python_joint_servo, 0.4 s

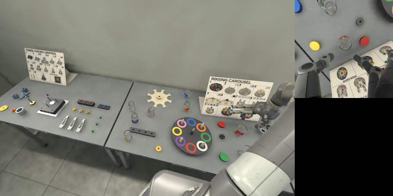R joints 38 45 5 80 -18 64 -114, 599 -351 144, 2 5 -100, 46 89 6, 60, tips 0 -43 176, 30 124 157, 0 40 178, -30 125 157. Torso joints 747. Base. Camera 16 176 855, 64 17 -75, 25 -97 0
arm.servo_j([0.659, 0.794, 0.088, 1.399, -0.314, 1.124, -1.993])
arm.gripper.move(0.060)
arm.move_thumb(0.000, -0.043, 0.176)
arm.move_index(0.030, 0.124, 0.157)
arm.move_middle(0.000, 0.040, 0.178)
arm.move_ring(-0.030, 0.125, 0.157)
torso.move(0.747)
base.move(0.000, 0.000, 0.000)

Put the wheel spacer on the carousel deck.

arm.servo_j([0.730, 1.052, 0.066, 0.983, -0.390, 1.315, -2.167])
arm.move_thumb(0.000, -0.044, 0.176)
arm.move_ring(-0.030, 0.124, 0.157)
